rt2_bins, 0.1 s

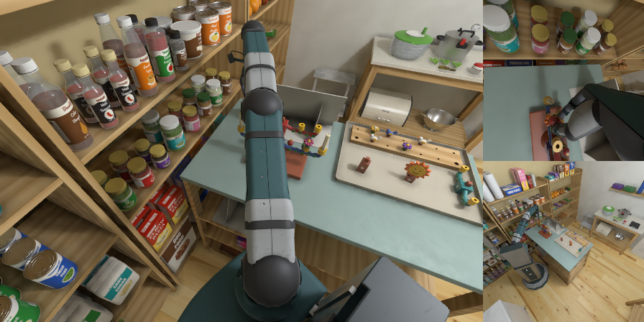R 550 -384 272, -55 24 -80, 73 -32 -60, 5, tips 15 32 125, 16 60 126, 7 44 68. Base. Head -40 49. Camera 0 122 776, 50 -43 -75, -64 -76 0

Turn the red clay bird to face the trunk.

0 128 129 128 128 128 157 255 128 128 128 128 128 128 128 128 128 128 128 128 128 128
